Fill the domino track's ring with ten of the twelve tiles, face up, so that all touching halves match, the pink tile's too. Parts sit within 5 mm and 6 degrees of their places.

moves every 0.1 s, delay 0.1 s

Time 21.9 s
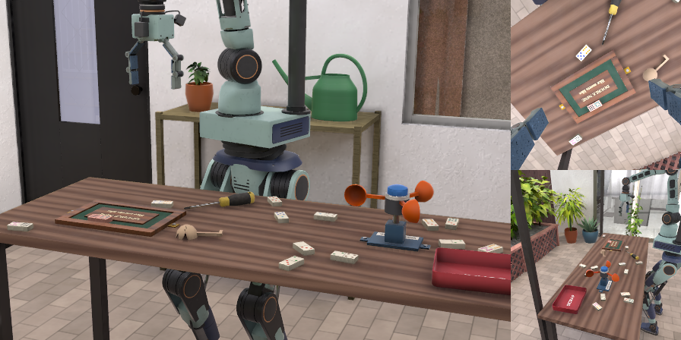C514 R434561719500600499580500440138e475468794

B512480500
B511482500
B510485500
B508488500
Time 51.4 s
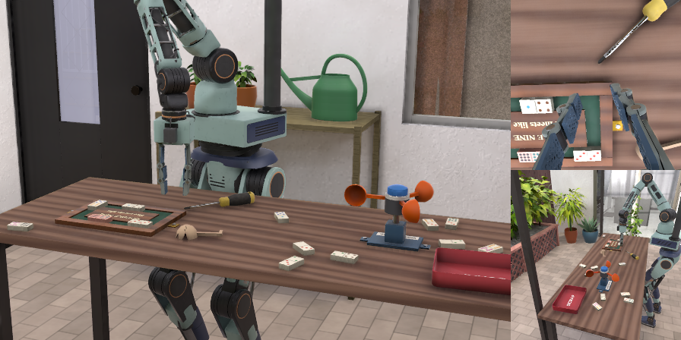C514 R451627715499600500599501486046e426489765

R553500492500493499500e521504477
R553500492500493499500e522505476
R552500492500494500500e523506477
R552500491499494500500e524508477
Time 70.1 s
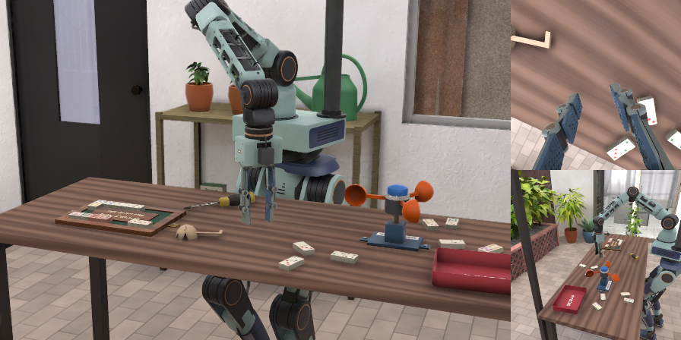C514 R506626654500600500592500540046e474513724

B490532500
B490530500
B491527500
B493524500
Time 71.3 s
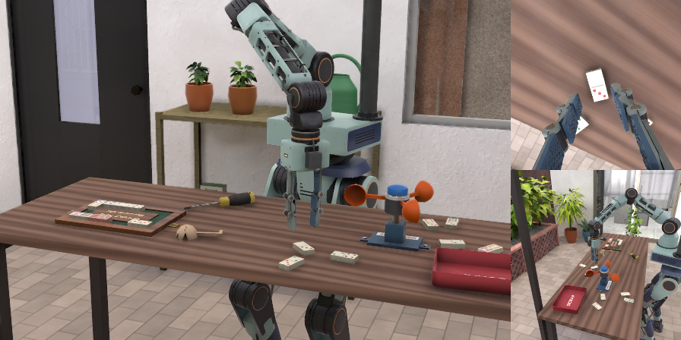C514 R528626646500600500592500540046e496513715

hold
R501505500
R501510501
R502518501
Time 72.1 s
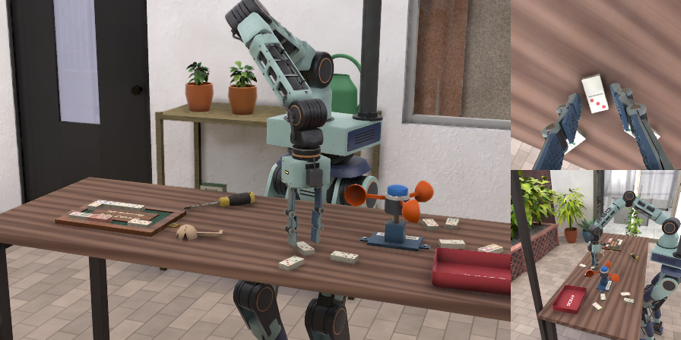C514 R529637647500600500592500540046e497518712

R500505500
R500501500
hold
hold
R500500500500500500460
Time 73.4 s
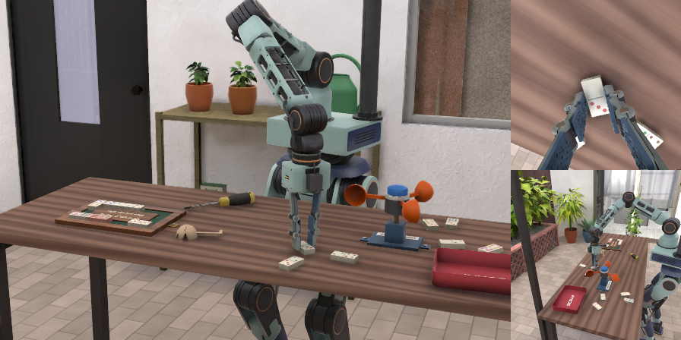C514 R529638646500600500592500540027e497519711

R487473506500503500500e491484516
R475472513500506500500e484481523
R462481519500509500500
R453490522500511500500
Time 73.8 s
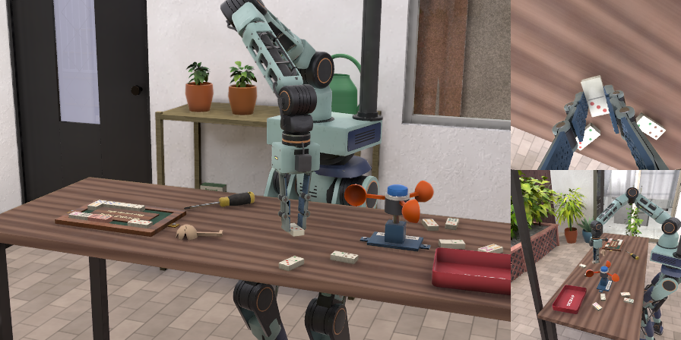C514 R521628650499600499594501534027e493512718

R450496524501512500500
R452499524501512499500
R452500524501512500500e481495526
R451500524500512500500e482496527
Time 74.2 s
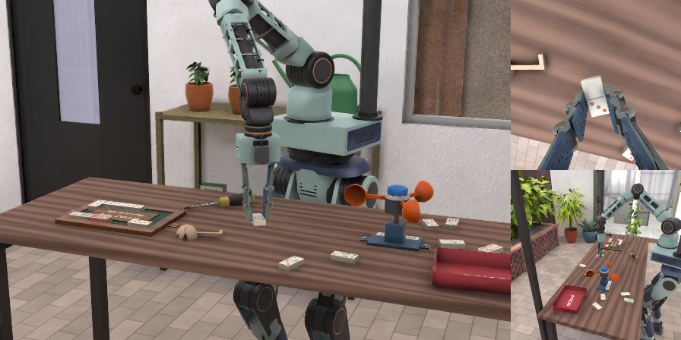C514 R500626661500600500599500516027e485506730

R451500524500512501500e484496526
R451500524500512501500
R451500524501512500500
R451500523501511500500
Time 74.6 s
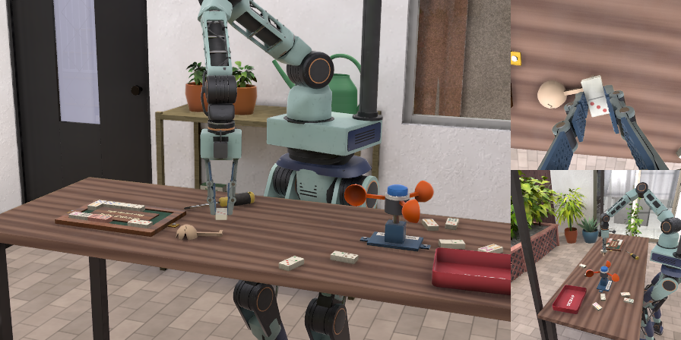C514 R478626672500600500600500498027e478505742

R451500524500512501500
R451500524500512501500e487503523
R451500524500512500500
R453503523500511500500
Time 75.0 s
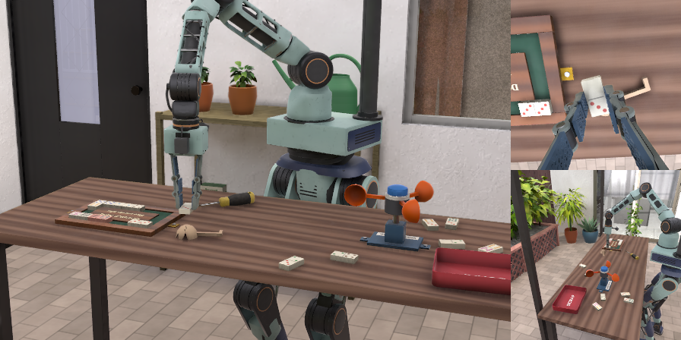C514 R456626683500600500598500480027e472505752

R457505521500510501500
R464508518500509501500
R475511512500506501500
R485510507500503501500
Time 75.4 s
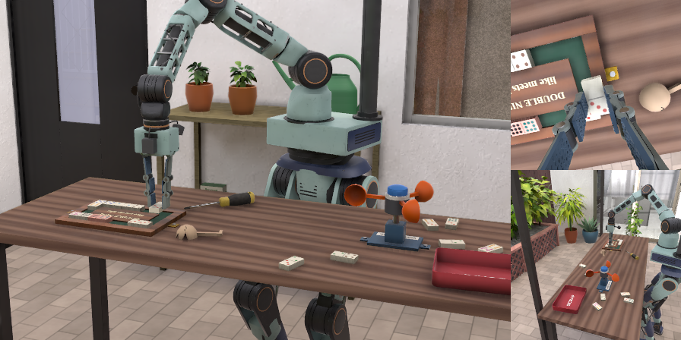C514 R439629691500600500594500465027e467509758

R494507503
R498503500500501500500
hold
hold
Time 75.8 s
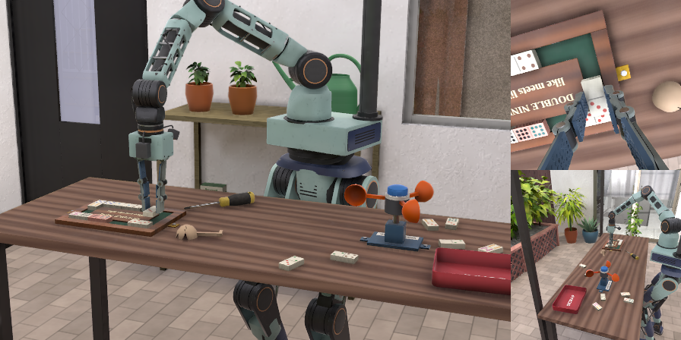C514 R436632693500600500593500463027e466511759

R501500500
hold
R500502500
R500506500
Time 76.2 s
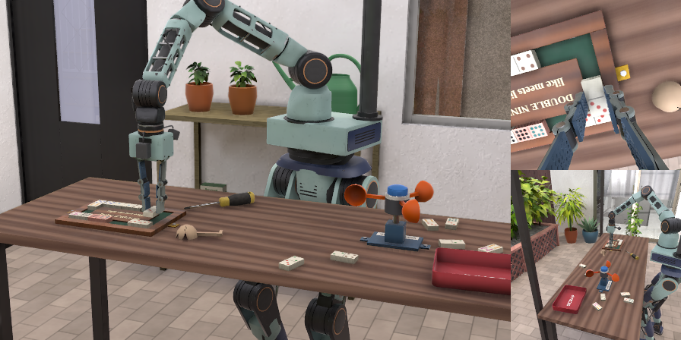C514 R436632693500600500593500463027e466512758

R500509500
R500511500e496508500
R501510500
R500507501
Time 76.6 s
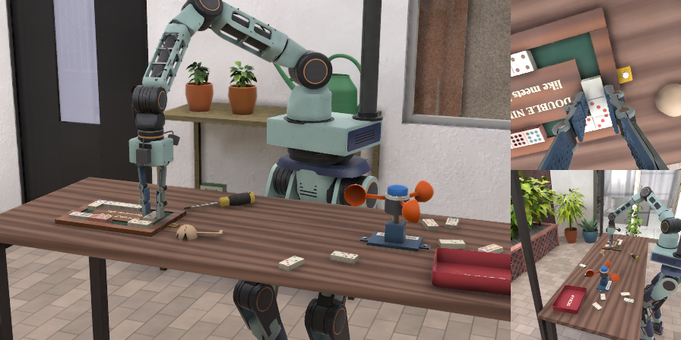C514 R436636693500600500593500463027e464515758

R500504500
hold
hold
hold
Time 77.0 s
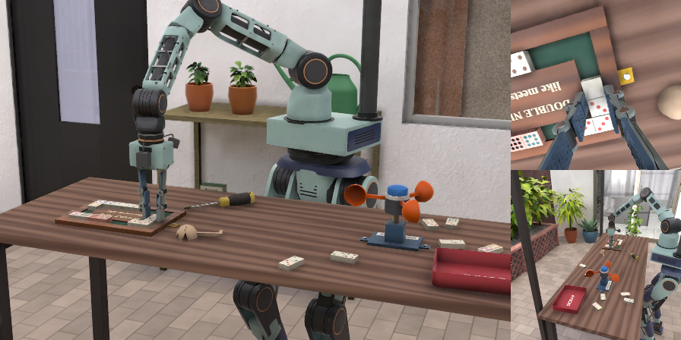C514 R436637693500600500593500463027e464515757

R500500500500500500519
hold
hold
hold
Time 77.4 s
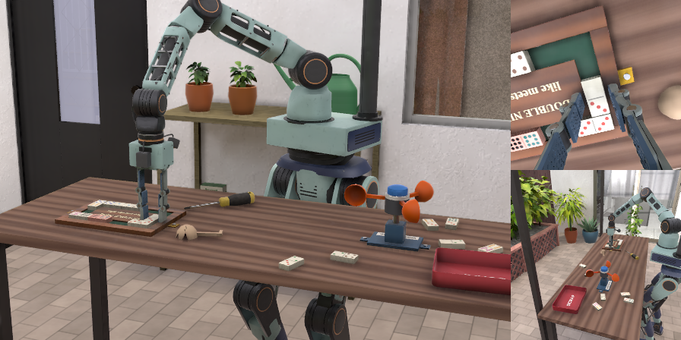C514 R436637693500600500593500463045e464515757

R501499500
R501494500
R501488500
R509479498500502500500
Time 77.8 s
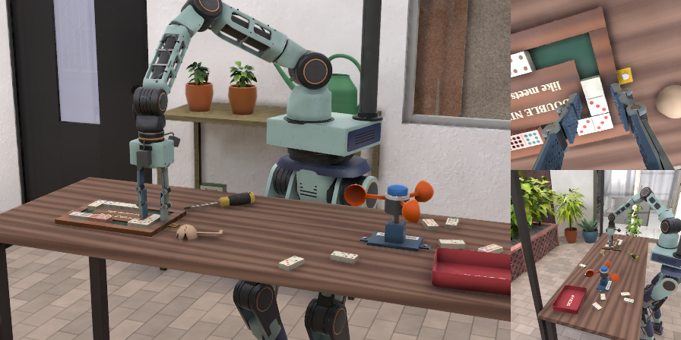C514 R436635692500600500593500463046e464514758

R520472496500504500500
R533472493500507500500
R543478490500509500500e519475495
R549483488500510499500
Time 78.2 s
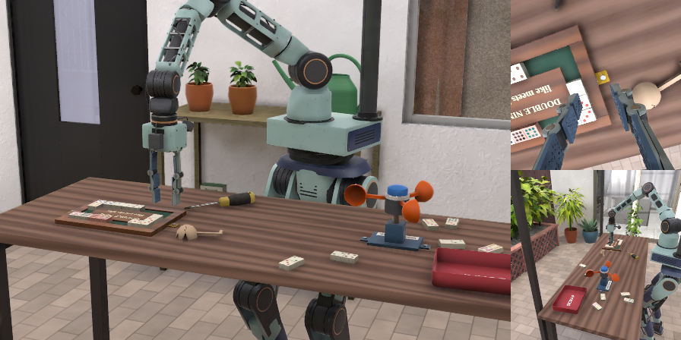C514 R447624690499600500590500456046e470505758

R549486489501510499500
R551487488501510500500
R551487488500510500500
R551487489500510499500
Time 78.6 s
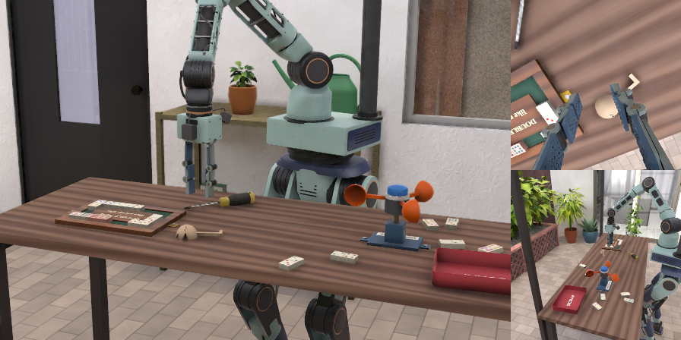C514 R469618685499600500582501443046e481495753

R550487489500510499500e522487491
R549488489500510499500e521489491
R550488489500510499500e523489490
R551487488500510500500e524489489
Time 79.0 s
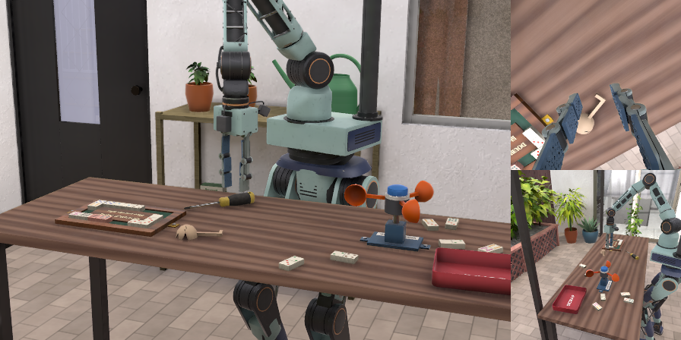C514 R492612680500600500572500431046e492488749

R550487488500510500500
R550487489500510499500
R549488489500510499500
R550487488500510500500
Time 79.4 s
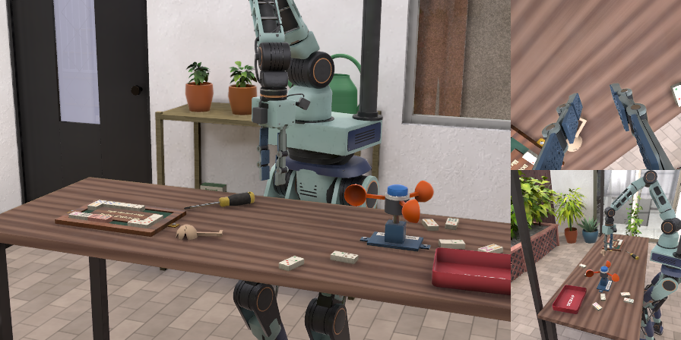C514 R514607675500600500560500420046e503483744

R550487488500510500500
R550487488500510500500e520499489
R550488488500510499500
R550489488500510499500
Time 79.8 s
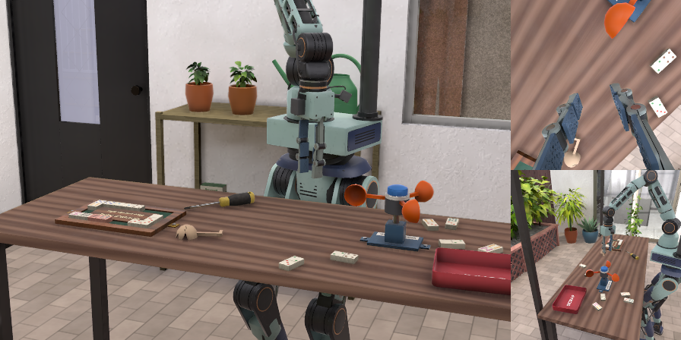C514 R536601669499600500547501412046e513481739

R550489488499510500500
R552491488499510500500
R551493489500510500500
R550495488500510499500e520509481
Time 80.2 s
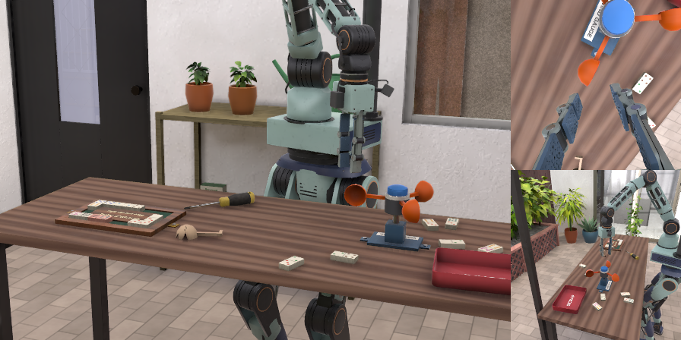C514 R559597664499600500533500406046e524482733

R551497488500510499500e520511480
R552501489499510500500e524513480
R552506489499510500500e528515480
R551512490499510500500e529517479
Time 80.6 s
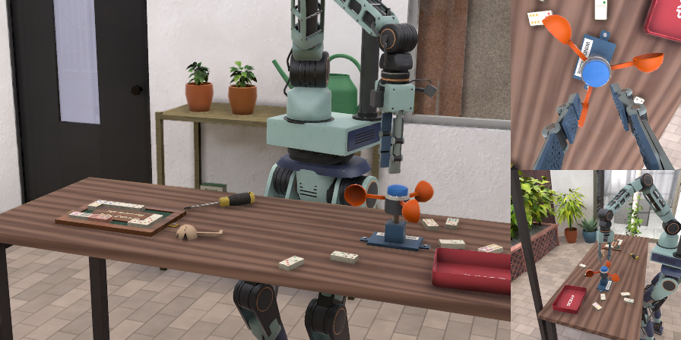C514 R582596659499600500518501402046e534487724

R547519490499510499500e529520479
R543528492500509499500e529523479
R538536494500507500500e527526480
R533541495499506500500
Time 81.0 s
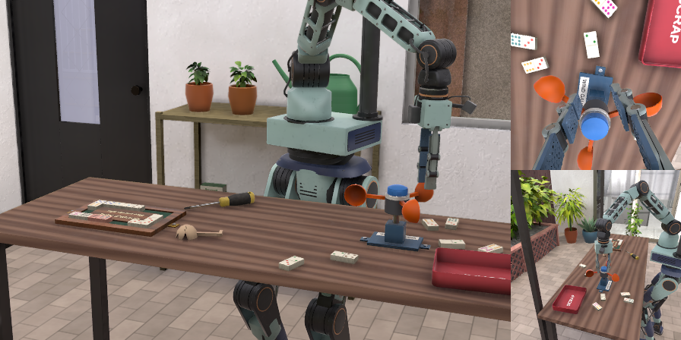C514 R602606655499600501504501400046e547496714

R528543497499505499500
R524542499499504499500
R519540500499504499500
R512532501499503499500
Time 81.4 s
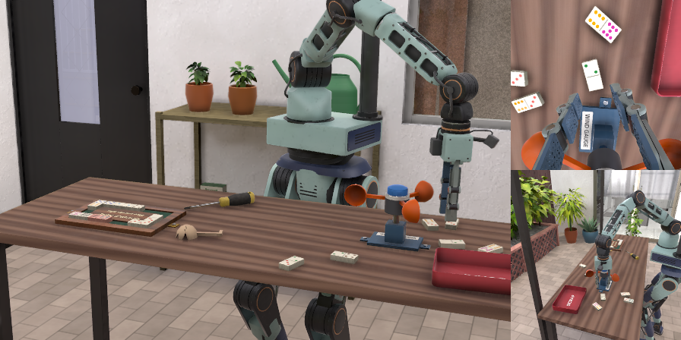C514 R614625654499600501496501400046e559509706

R506524502
R502514502499501500500
R501506501
R500501501
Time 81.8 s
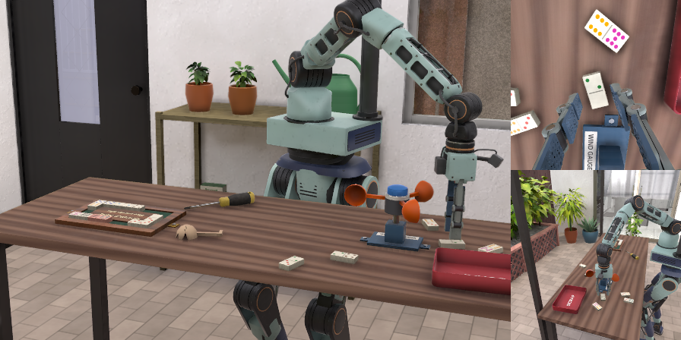C514 R617634655500600500493500400046e563515704

hold
hold
hold
R500506499
R501512499e499509495
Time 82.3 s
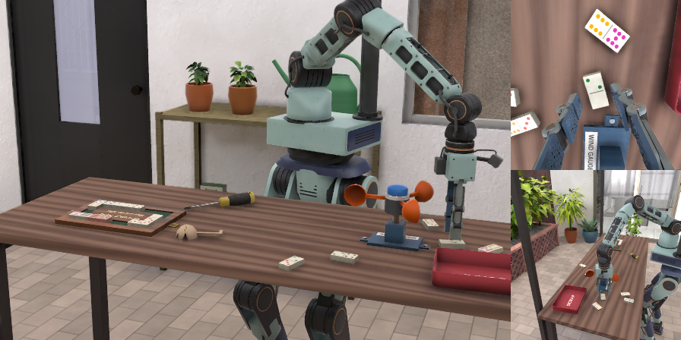C514 R617634655500600500493500400046e563515704

R501513499
R500510499
R500505500
hold
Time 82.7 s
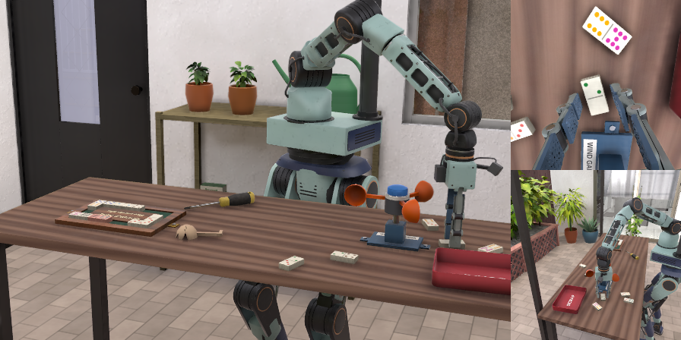C514 R617639654500600500493500400046e563519702

hold
hold
R500500500500500500460
R500500500500500500460
R500500500500500500460
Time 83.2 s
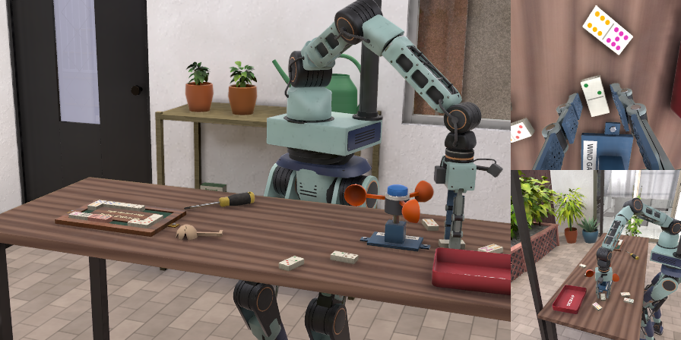C514 R617639654500600500493500400045e563519702

R500500500500500500463
hold
hold
R500497500
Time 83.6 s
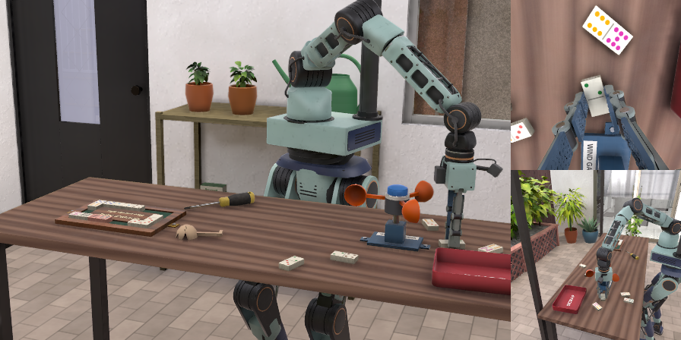C514 R617639654500600500493500400027e563519702

R499491499
R497480498
R495468497
R491459497500499500500
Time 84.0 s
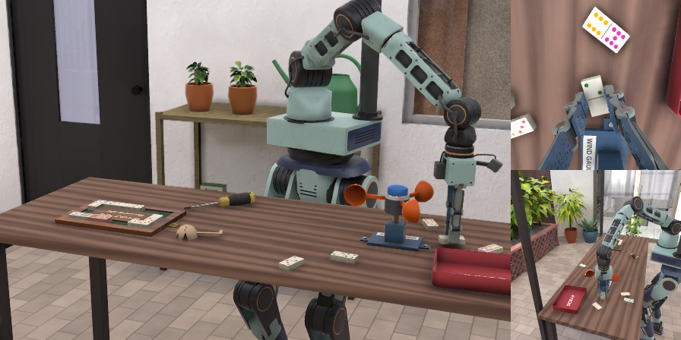C514 R616633654500600500493500400027e561514704

R485453499500498500500
R480451502501497500500e478472514
R477451505501496500500e475472516
R472455507501494500500
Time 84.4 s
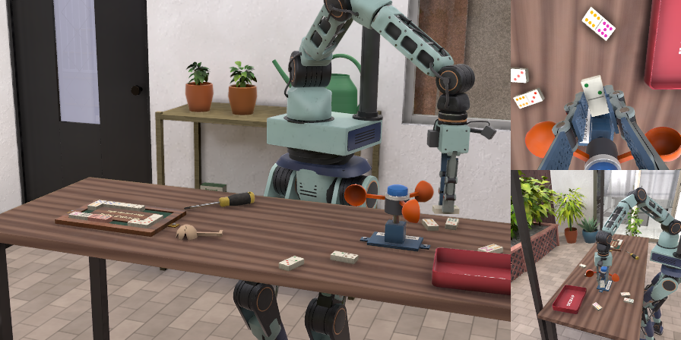C514 R610615654500600500496500400027e555504709

R468459511501493501500
R462465514501492501500
R457475515501491500500
R452483515501490500500
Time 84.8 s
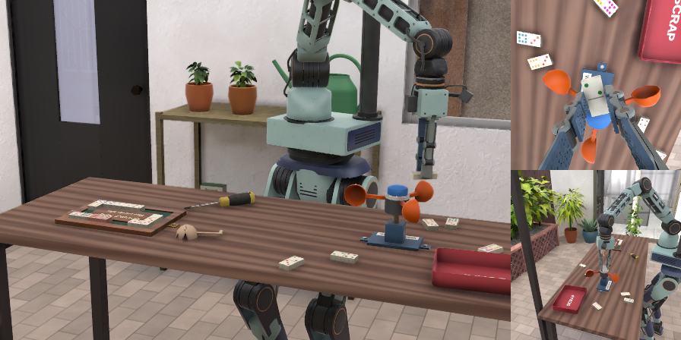C514 R596597658500600499507499400027e544491719

R450490516501490500500e471483524
R449496517501489500500e472485524
R448501516501489500500e476487523
R448504516501489501500e479489522
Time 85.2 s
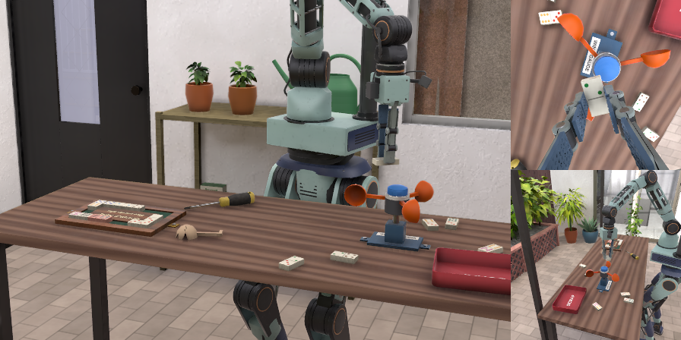C514 R575592666501600500522500402027e531482731

R449507516500489501500e480492521
R450509516500490500500
R450511515501490500500
R449512515501489501500
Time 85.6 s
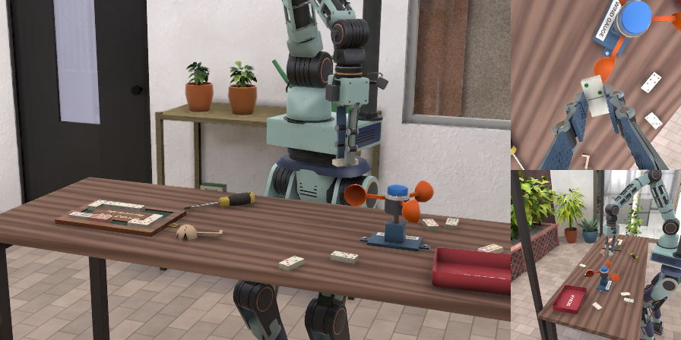C514 R552594673501600499538499407027e522478741

R450513515500489501500
R451514515500490500500
R450515515500490500500e478503511
R451514515500490500500
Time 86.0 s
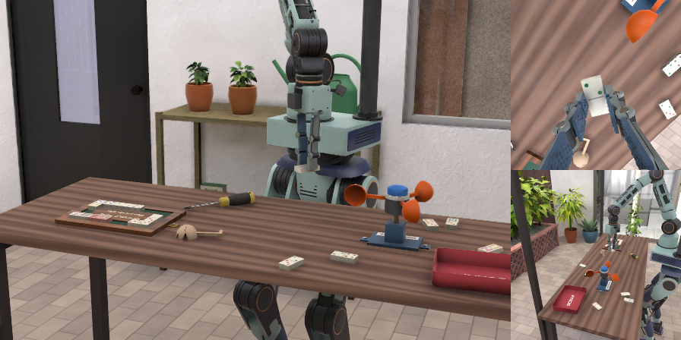C514 R530600679500600500552500415027e515477748

R450514515500489501500
R451514514500489501500
R450515515501490501500
R451514515501490500500
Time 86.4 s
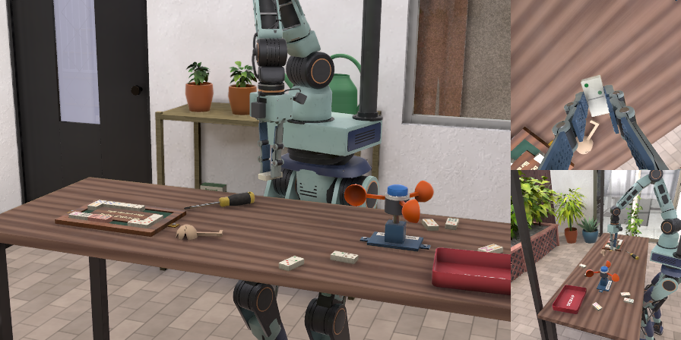C514 R505608687500600500567500426027e502480753

R451514515500489500500e473511511
R451514515500490501500e472512512
R451514514500490501500
R450514514500490501500
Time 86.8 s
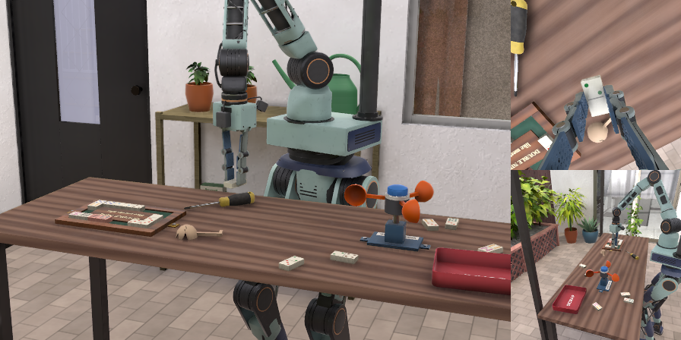C514 R483614694500600500578500437027e490485758

R450514515500490500500
R451515515500489500500
R451516514499489501500
R453517514499490501500e475521513
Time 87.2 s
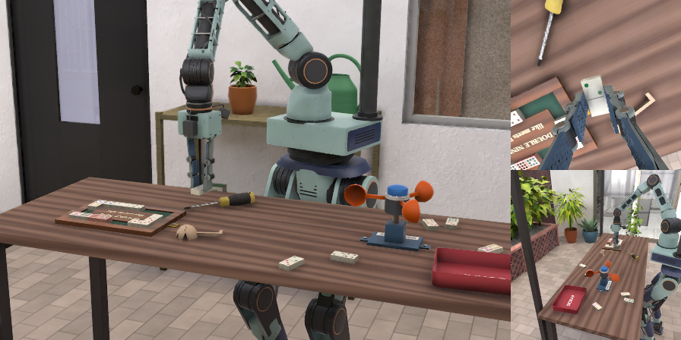C514 R464620699501600500586499449027e481491762

R458517513500491501500e476522511
R465518510500493501500
R476517506500495501500
R487513503
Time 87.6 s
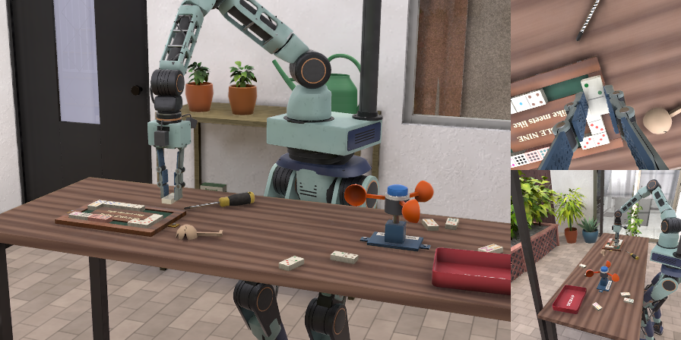C514 R445628705501600500592499461027e471501767

R495508501
hold
R501500500
R500500500
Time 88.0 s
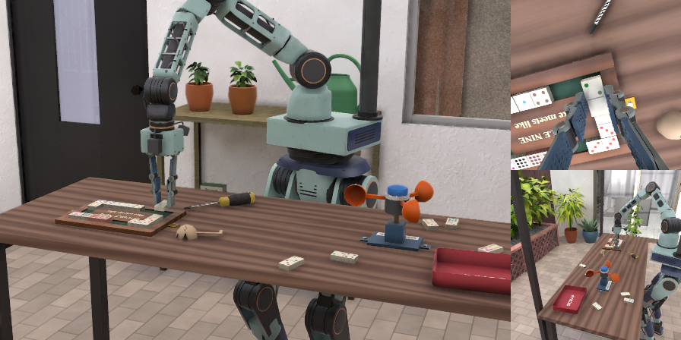C514 R441632706500600500593500463027e469504766

hold
hold
R500504500
R500508500
R499510500
